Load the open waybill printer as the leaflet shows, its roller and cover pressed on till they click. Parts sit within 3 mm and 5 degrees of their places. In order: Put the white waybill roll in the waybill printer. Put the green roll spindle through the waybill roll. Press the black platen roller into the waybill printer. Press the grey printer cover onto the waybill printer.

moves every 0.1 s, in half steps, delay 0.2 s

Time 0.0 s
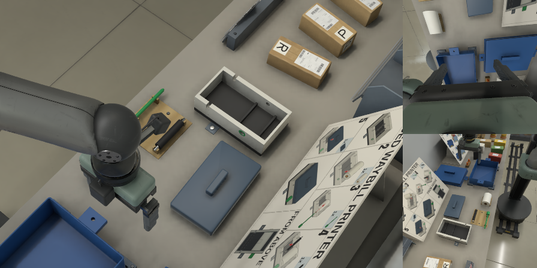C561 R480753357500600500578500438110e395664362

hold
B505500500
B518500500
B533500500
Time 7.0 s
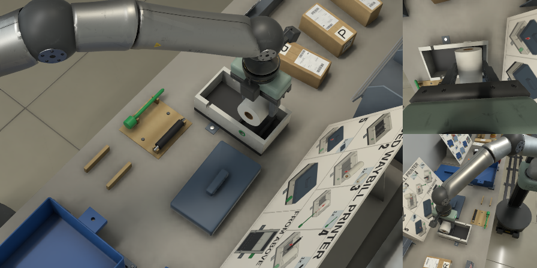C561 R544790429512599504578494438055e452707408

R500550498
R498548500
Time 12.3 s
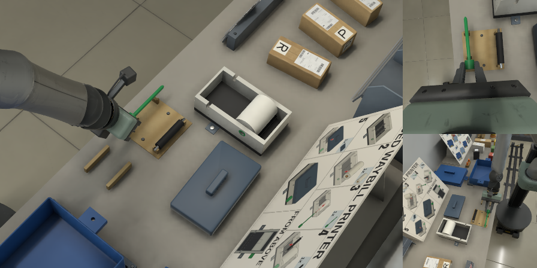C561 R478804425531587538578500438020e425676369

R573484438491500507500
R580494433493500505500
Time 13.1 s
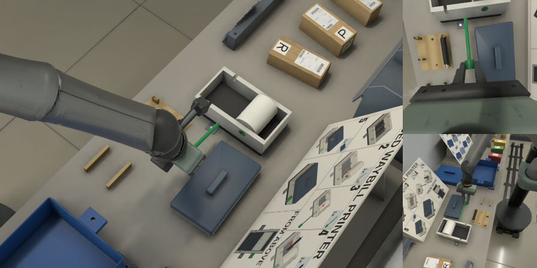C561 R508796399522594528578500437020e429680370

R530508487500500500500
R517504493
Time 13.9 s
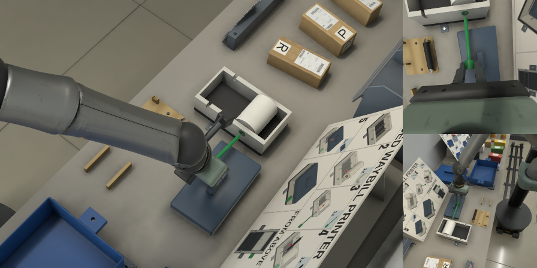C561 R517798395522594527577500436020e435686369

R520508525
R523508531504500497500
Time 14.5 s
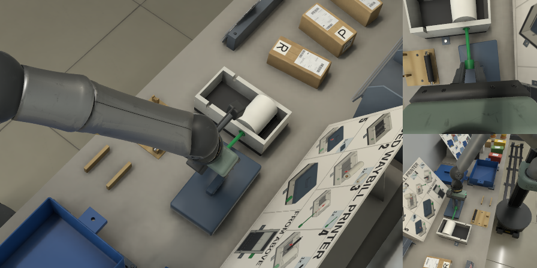C561 R524801403524592530577501437020e439690371

R530506536505500495500
R523506533507500493500
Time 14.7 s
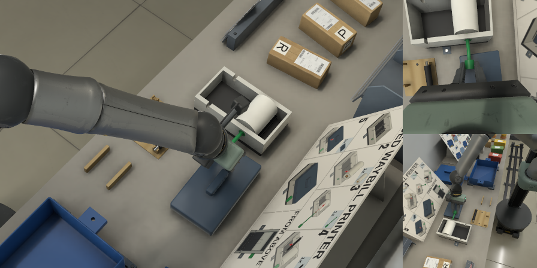C561 R527802408527590534578501437020e442693371

R520504525509500493500
R515502520507500495500
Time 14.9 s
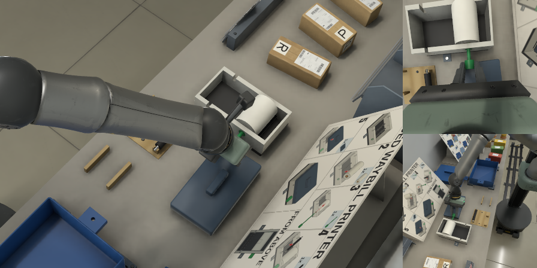C561 R530803411528590535578501437020e444696372

R513500516
R507500509
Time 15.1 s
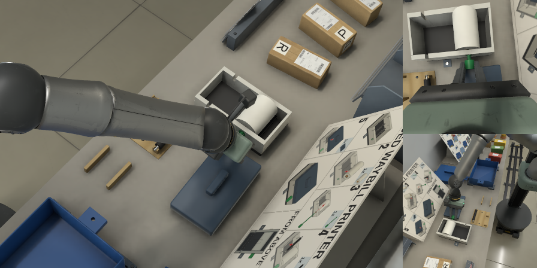C561 R533803415531587538578501437020e445698372

hold
hold
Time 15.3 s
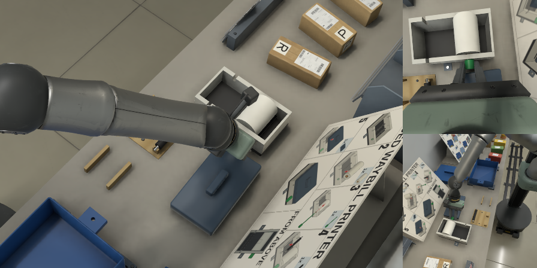C561 R534803416531587539578500437020e445699372

R500500500500500500514
hold
hold
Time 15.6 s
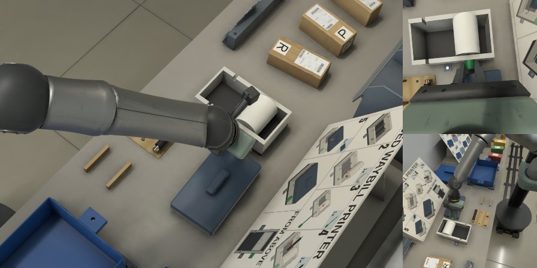C561 R534803416531587539578500437020e446699372

hold
R498496500
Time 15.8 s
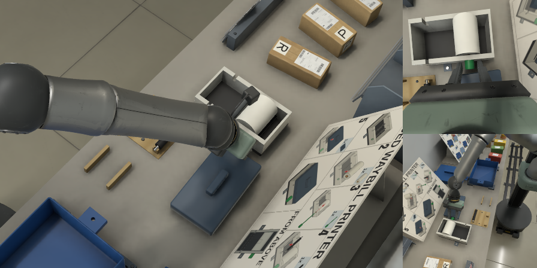C561 R534803416531587539577500437034e446699372

R493480495495500505500
R484464490487500510504
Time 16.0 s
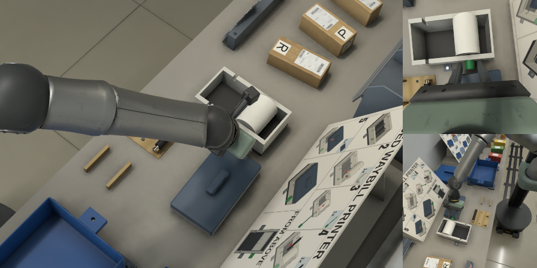C561 R534803416531587539578500437034e446699372

R465462493480500515500
R439472498475498520500
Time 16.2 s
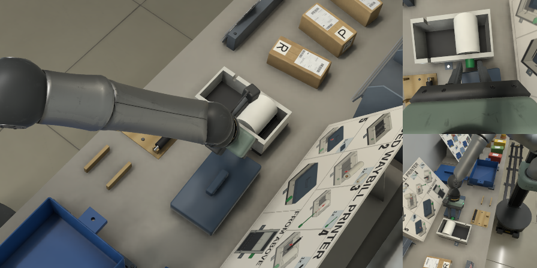C561 R533800416529589536578501437034e445698373

R414492508471498523500
R397512516469498523500
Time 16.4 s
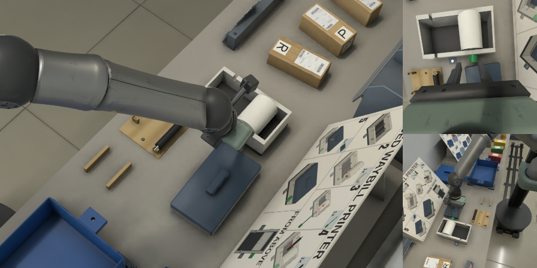C561 R528797415523593529578500437038e443692378

R396520519469498523500
R404518517473500521500
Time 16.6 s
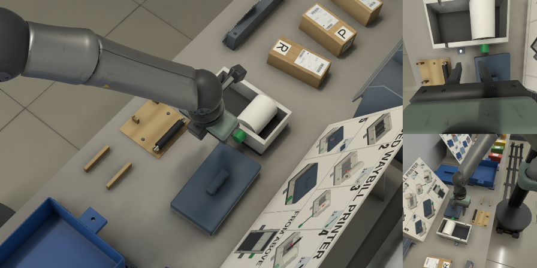C561 R521796416517596522578500438038e440687386

R429512513480500515500
R455508509487500510500
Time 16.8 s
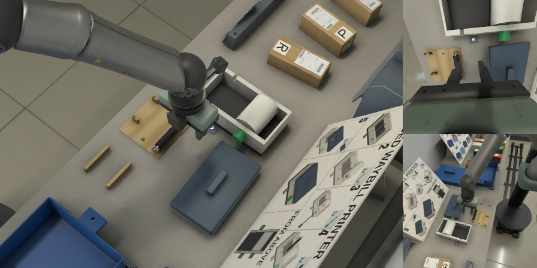C561 R507799418507599508579500438038e437682394

R480506503493500507500
R492502501
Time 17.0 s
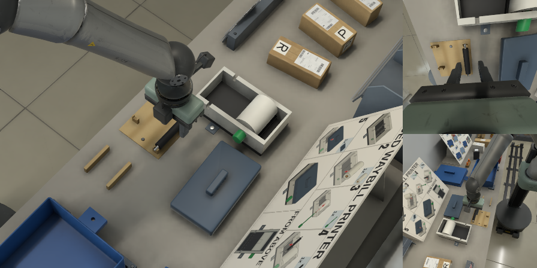C561 R500800420502600502578500438038e435680399

hold
hold
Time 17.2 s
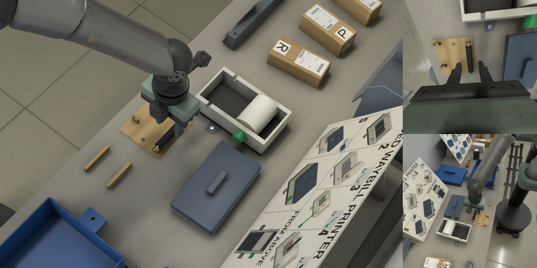C561 R499800420500600500578500438038e435680401

R502524500500500500495
R502544500
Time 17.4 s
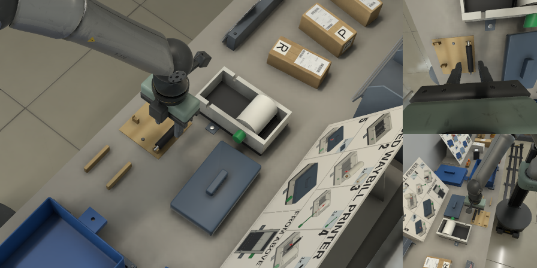C561 R498800420500600500578500438038e435680401

R500546500
R500534500
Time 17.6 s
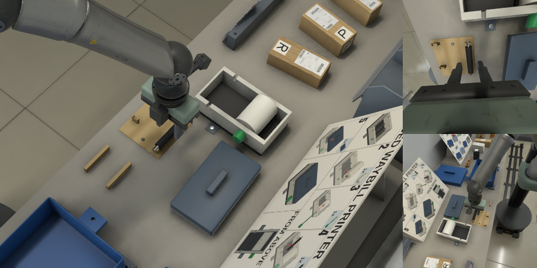C561 R498804420500600500578500438033e436681401

R500520500
hold
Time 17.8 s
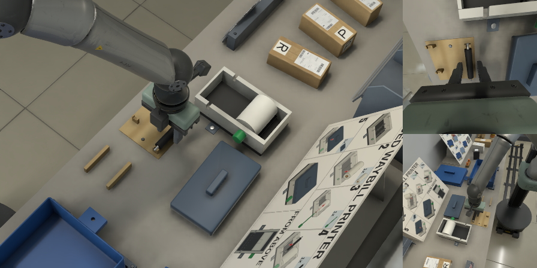C561 R499807420500600500578500438033e438684402

hold
R500500502500500500467
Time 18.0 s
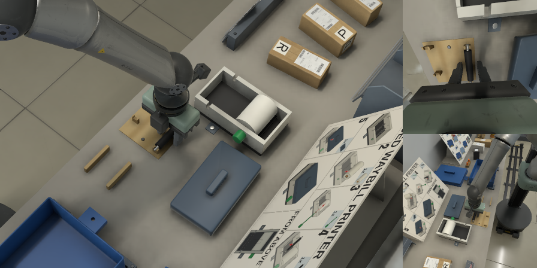C561 R499810420500600500578500438033e439685402

hold
hold
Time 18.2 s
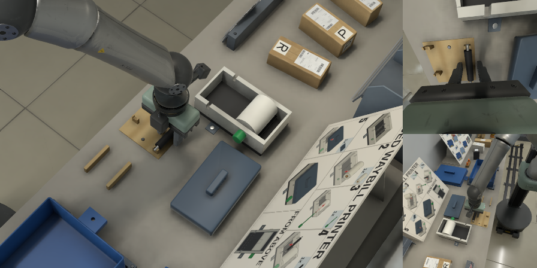C561 R499810420500600500578500438033e439685402

R500498498
hold
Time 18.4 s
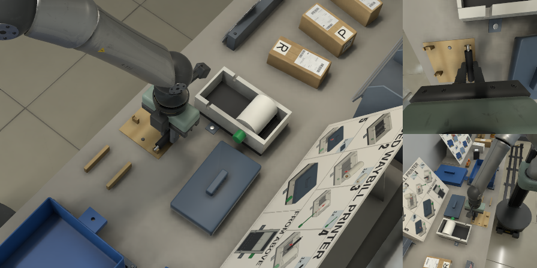C561 R499810420500600500579500438015e439685402

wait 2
R500482500
R502462502
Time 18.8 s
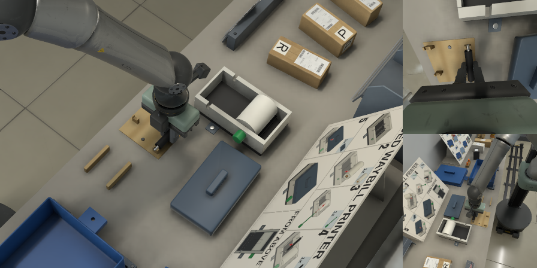C561 R498810420500600500578500438014e439685402

R509442509
R521434519
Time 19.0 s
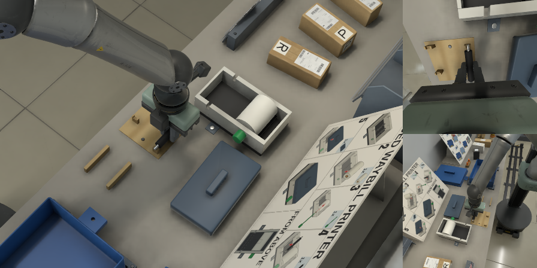C561 R499807420500600500578500438014e438684402

R544454537
R563482553
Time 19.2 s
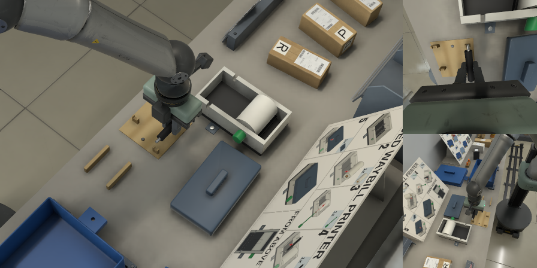C561 R499802421500600500578500438014e436682402

R572500559
R573502561
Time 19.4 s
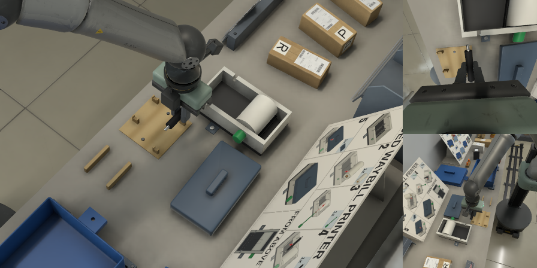C561 R506796426500600500579500438014e436682403

R568504556
R558504549
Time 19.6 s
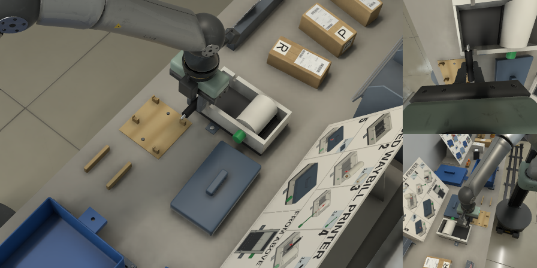C561 R514796433499600500578500438014e441687407

R542502534
R525502520
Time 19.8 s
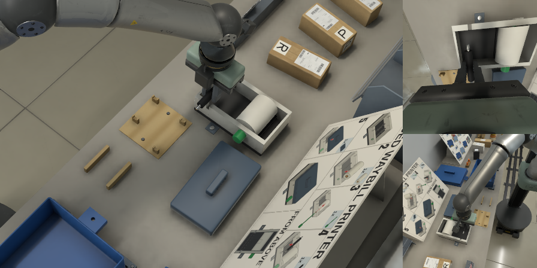C561 R521796439499600500578500438014e445694411

R512500510
hold
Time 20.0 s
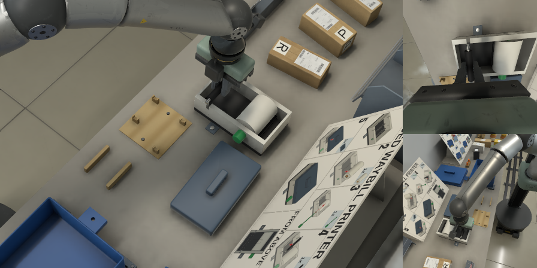C561 R525797442499600500578500438014e448700413

hold
hold
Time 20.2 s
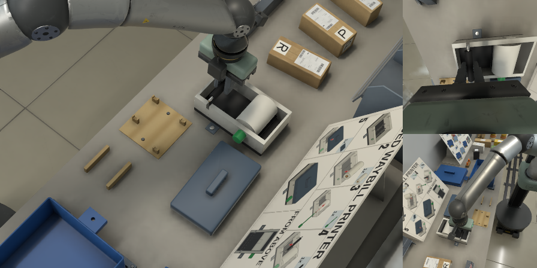C561 R526797443500600500578500438014e448701414

R500514498
R500528498
R500534500
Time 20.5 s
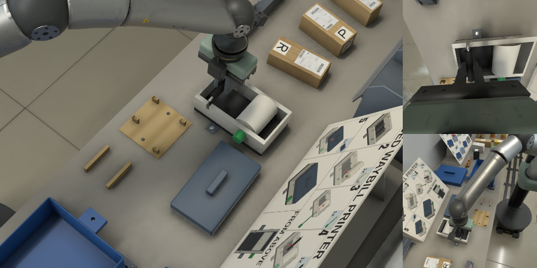C561 R526797443500600500578500438014e448701414

R498530500
R500526500
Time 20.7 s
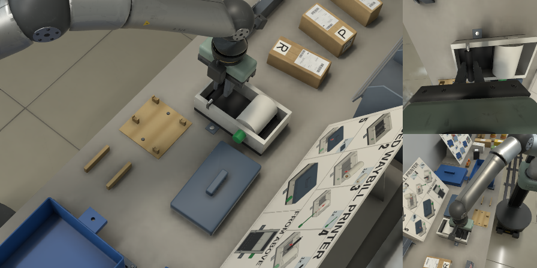C561 R526799443500600500578500438014e449702414

R500522500
R500522500
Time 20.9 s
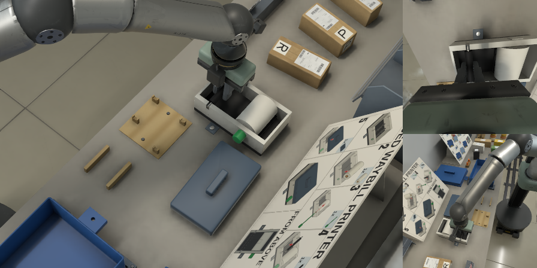C561 R526803443500600500578500438014e450704415

R500520498
R500508498
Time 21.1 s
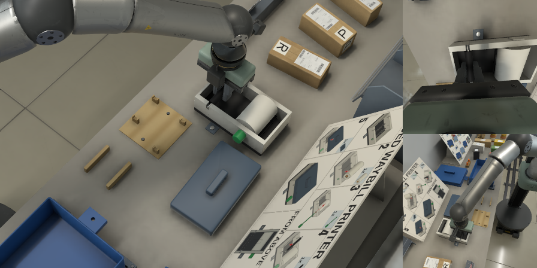C561 R526803443500600500578500438014e450705415

R500496498
R500492500
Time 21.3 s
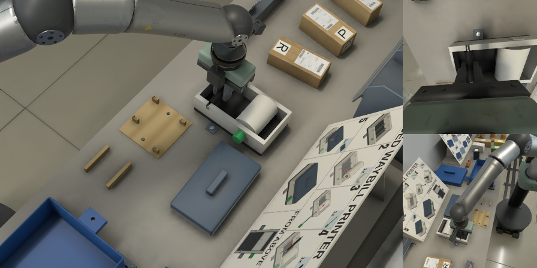C561 R526803443500600500578500438014e450705415

hold
hold
